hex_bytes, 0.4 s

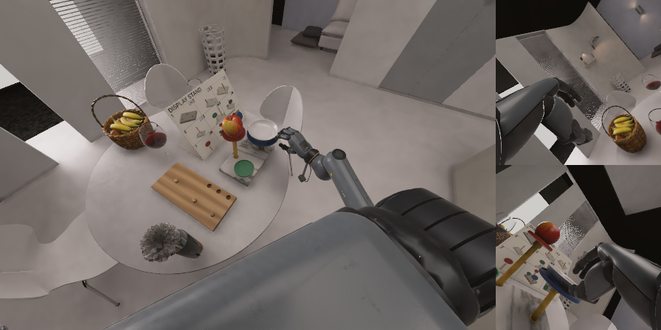R 142 535 495, -50 56 66, -39 -83 40, 22, tips 17 28 123, 25 66 125, 6 66 125, -14 66 121. L -561 211 293, -17 79 59, 14 61 -78, 60, tips 17 -9 124, 27 -85 125, 6 -85 125, -16 -85 121. Base. Head -24 55. Camera 1449, 0 82 57, 100 0 0

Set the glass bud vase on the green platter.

8557F57E98658BD868C518008008008008008008008008008008008008008008008008008005F5800800800800800800800800800800800800800800800800800
